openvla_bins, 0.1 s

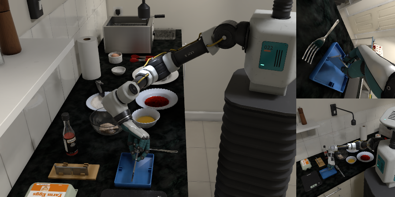R -41 217 1163, -11 99 0, 99 11 -9, 0, tips 15 39 124, 25 52 126, 6 54 125, -10 43 56, -22 42 51. Base. Camera 818, -3 -87 -50

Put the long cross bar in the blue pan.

129 128 128 128 131 129 0 128 128 128 128 128 128 128 128 128 128 128 128 128 128 128 128 128 128
